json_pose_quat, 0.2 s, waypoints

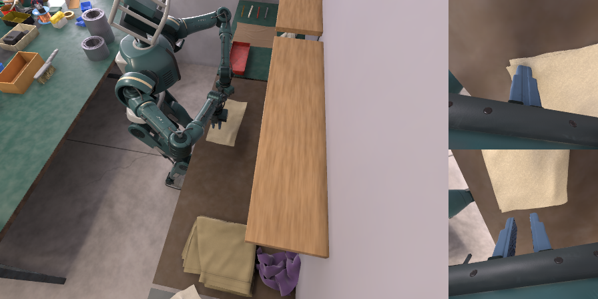R 370 -133 902, 0 0 -100, 100 0 0, 22. L 361 164 794, 0 0 -100, 82 -57 0, 0. Base. Camera 548 -892 1929, -9 52 -85, 98 18 0
{"right": {"position": [0.370, -0.133, 0.902], "rotation": [0.001, 0.706, 0.708, 0.000], "gripper": 0.022}, "left": {"position": [0.361, 0.164, 0.794], "rotation": [0.001, 0.886, 0.463, -0.001], "gripper": 0.000}, "base": [0.000, 0.000, 0.000]}

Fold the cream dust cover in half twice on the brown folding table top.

{"right": {"position": [0.370, -0.132, 0.902]}, "left": {"position": [0.363, 0.167, 0.793], "rotation": [0.000, 0.886, 0.463, 0.000]}}
